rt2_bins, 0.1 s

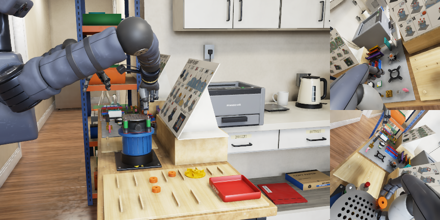R 529 -58 194, 1 3 -100, 42 90 4, 31, tips 15 24 125, 24 70 126, 6 69 125, -10 41 66, -22 40 59. L 471 305 240, 0 0 -100, -100 0 0, 96, tips 15 12 123, 21 -106 124, 4 -106 125, -13 -107 122, -28 -104 102. Base. Camera -62 -1149 446, 52 83 -20, 85 -53 -1

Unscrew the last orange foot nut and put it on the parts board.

0 128 128 128 128 127 104 175 128 128 128 128 128 128 128 128 128 128 128 128 128 128 128 128 128 128 128 128 128 0 128 128 128 128 128 128 128 128 128 128 128 128 128 128 128 128 128 128
